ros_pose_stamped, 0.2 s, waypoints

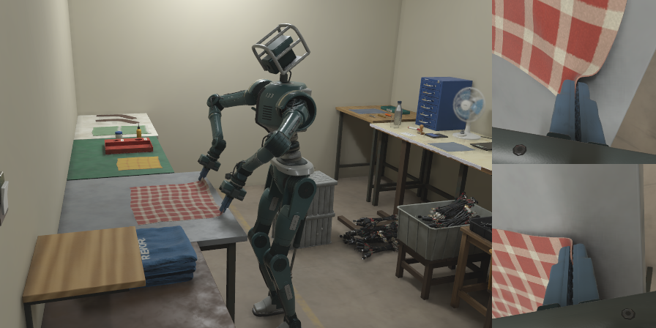R 387 -217 829, 47 1 -88, -88 1 -47, 2. L 386 223 830, 48 0 -88, -88 2 -48, 2. Base. Camera 899 2104 1639, -30 -91 -29, -95 30 2
right_pose: {position: {x: 0.3871, y: -0.2169, z: 0.8289}, orientation: {x: -0.685, y: 0.688, z: -0.166, w: 0.174}}
right_gripper: {position: 0.0020}
left_pose: {position: {x: 0.3861, y: 0.2228, z: 0.8304}, orientation: {x: -0.679, y: 0.692, z: -0.174, w: 0.173}}
left_gripper: {position: 0.0019}
base: {forward: 0.0000, left: 0.0000, turn_left: 0.000}

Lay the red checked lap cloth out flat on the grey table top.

right_pose: {position: {x: 0.3857, y: -0.2167, z: 0.8278}, orientation: {x: -0.685, y: 0.688, z: -0.166, w: 0.174}}
right_gripper: {position: 0.0000}
left_pose: {position: {x: 0.3846, y: 0.2226, z: 0.8288}, orientation: {x: -0.679, y: 0.692, z: -0.173, w: 0.173}}
left_gripper: {position: 0.0001}
